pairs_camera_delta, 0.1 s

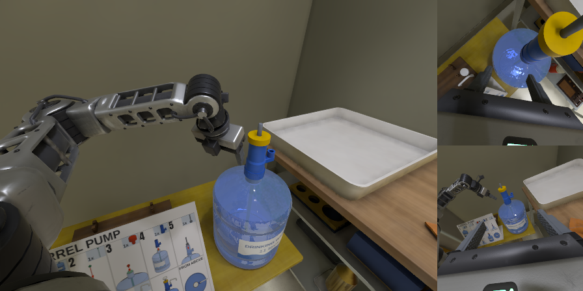R 338 84 76, -36 -19 92, 93 -9 34, 110. L 22 27 477, 23 54 81, 86 28 -43, 73. Base. Head 34 32. Camera 1265, 0 -85 -53

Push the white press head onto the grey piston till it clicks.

R: position x=+0 y=+0 z=+0 | L: position x=-39 y=+26 z=+26 rotation rx=-0.4 ry=-3.6 rz=-1.7 | base forward=+0 left=+0 turn_left=+0.0 | head pan=-0.1 tilt=+0.0
